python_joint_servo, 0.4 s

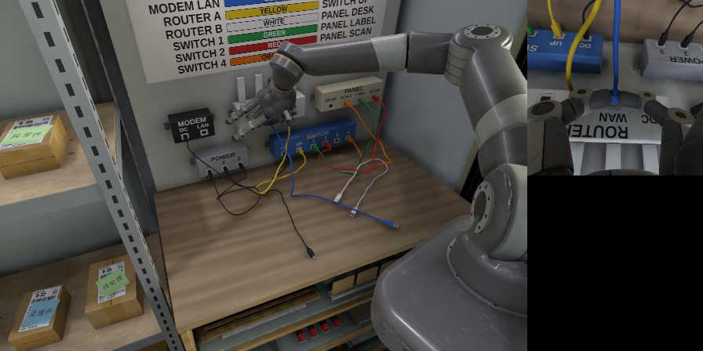R joints 54 76 83 93 -124 74 -53, 791 -99 224, 52 -10 -85, 20 98 0, 7, tips 0 -17 157, 30 126 156, 0 14 159, -30 126 155. Torso joints 882. Base. Camera 2 438 711, 68 -44 -59, -56 -82 -4
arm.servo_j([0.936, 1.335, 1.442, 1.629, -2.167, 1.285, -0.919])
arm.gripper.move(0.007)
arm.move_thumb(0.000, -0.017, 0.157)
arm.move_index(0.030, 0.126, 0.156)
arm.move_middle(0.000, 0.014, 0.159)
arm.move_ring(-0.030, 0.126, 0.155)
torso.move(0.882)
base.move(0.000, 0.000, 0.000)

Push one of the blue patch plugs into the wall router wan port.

arm.servo_j([0.955, 1.356, 1.451, 1.656, -2.233, 1.250, -0.875])
arm.gripper.move(0.000)
arm.move_thumb(0.000, 0.001, 0.145)
arm.move_middle(0.000, -0.016, 0.137)
arm.move_ring(-0.030, 0.126, 0.156)
